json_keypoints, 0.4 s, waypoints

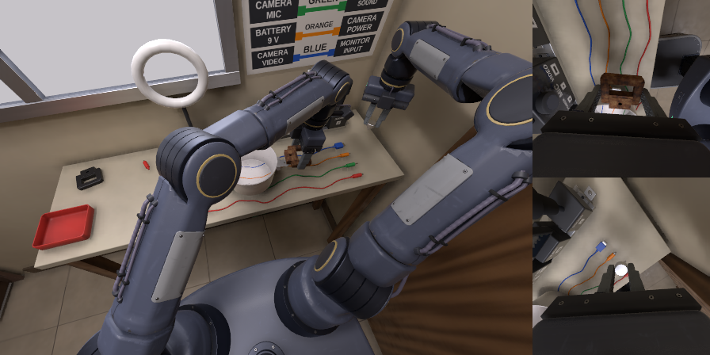R 410 -490 953, 0 0 -100, -66 -75 0, 23. L 394 -249 916, 3 14 -99, -98 20 -1, 71. Camera 39 -27 1409, 52 -18 -83, -33 -94 0
{"right": {"points": [410.0, -490.7, 1072.7, 424.3, -473.9, 952.8, 395.6, -506.3, 952.6]}, "left": {"points": [390.0, -265.9, 1034.9, 349.5, -240.0, 915.9, 438.6, -258.5, 916.4]}}

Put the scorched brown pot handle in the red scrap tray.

{"right": {"points": [410.0, -490.0, 1073.1, 416.7, -482.0, 953.1, 403.3, -497.1, 953.1]}, "left": {"points": [410.2, -111.7, 1046.2, 367.1, -102.3, 927.5, 446.8, -87.7, 927.4]}}
